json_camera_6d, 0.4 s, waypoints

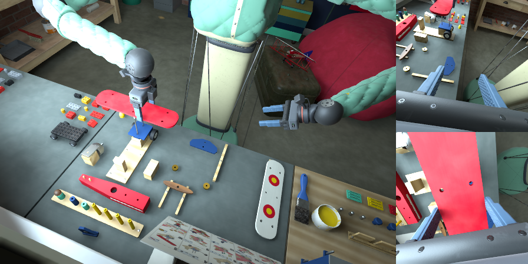R -198 -85 849, -9 61 78, 35 -72 60, 84. L 253 -60 844, -85 3 52, 35 -72 60, 68. Base. Camera 854, 9 -62 -78
{"right": {"position": [-0.198, -0.085, 0.849], "rotation": [-0.934, -0.326, 0.147, 0.345, -0.718, 0.604], "gripper": 0.084}, "left": {"position": [0.253, -0.060, 0.844], "rotation": [-0.391, -0.698, -0.600, 0.349, -0.716, 0.605], "gripper": 0.068}, "base": [0.000, 0.000, 0.000]}

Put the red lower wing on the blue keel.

{"right": {"position": [-0.199, -0.079, 0.857], "rotation": [-0.934, -0.326, 0.146, 0.345, -0.718, 0.604], "gripper": 0.074}, "left": {"position": [0.254, -0.059, 0.844], "rotation": [-0.388, -0.696, -0.604, 0.345, -0.717, 0.605], "gripper": 0.068}, "base": [0.000, 0.000, 0.000]}
